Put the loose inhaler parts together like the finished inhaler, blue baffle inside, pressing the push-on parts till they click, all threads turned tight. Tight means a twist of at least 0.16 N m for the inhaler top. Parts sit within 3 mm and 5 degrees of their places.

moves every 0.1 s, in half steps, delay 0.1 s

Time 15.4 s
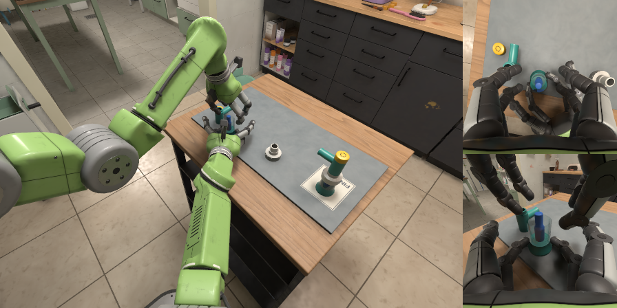C548 R497622388512521597599500487126t518425647i518572647m482526650r482473650e486589252 L499610391520594527580500440059t518537647i518463647m482462646r482537646e442578317

L499478496
L507460492503504500500
L531454472507516500500
L556460448510530500500
L571476438508544507500
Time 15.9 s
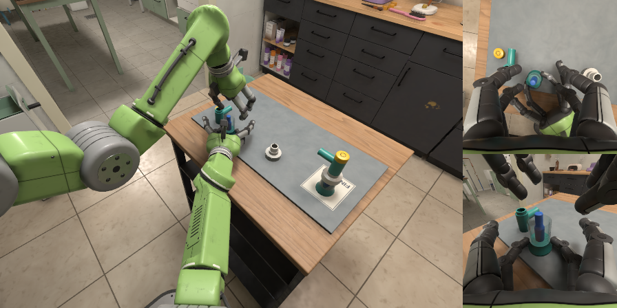C548 R497622388512521597599500487126t518425647i518572647m482526650r482473650e486589252 L505602386524593529572503431059t518537647i518463647m482462646r482537646e443576316

L572494436502554513500
L572504439500558517500
L570512443495558521500
L566522448484552529500
L560530453476542535500e582454534
